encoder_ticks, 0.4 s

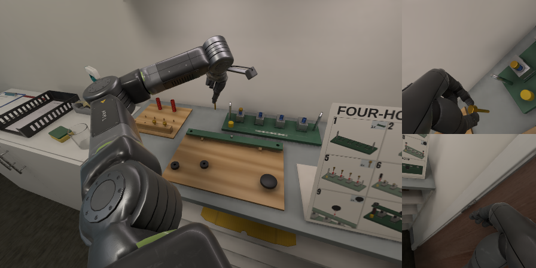R joints 117 82 -62 120 -85 103 -142, 347 -362 312, 0 0 -100, 100 0 0, 96, tips 15 -12 123, 21 106 124, 4 106 125, -13 107 122, -28 104 102. L joints 118 93 -101 107 54 -92 49, 378 593 143, -19 18 -97, -72 -70 1, 3, tips 15 -34 124, 16 -60 125, 6 -45 63, -10 -42 56, -22 -42 51. Torso joints 247. Base. Head 62 39. Camera 71 76 493, 31 69 -66, 88 -47 -7
3376,2980,1345,3415,1080,3215,435,96,15,-12,123,21,106,124,4,106,125,-13,107,122,-28,104,102,3386,3101,904,3267,2668,1000,2605,3,15,-34,124,16,-60,125,6,-45,63,-10,-42,56,-22,-42,51,247,0,0,2048,2755,2494

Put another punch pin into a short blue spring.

3364,2984,1346,3419,1077,3208,435,96,15,-12,123,21,106,124,4,106,125,-13,107,122,-28,104,102,3371,2942,867,3176,2712,1089,2599,0,16,-43,122,17,-51,122,6,-45,63,-10,-43,56,-22,-42,51,250,0,0,2048,2754,2493
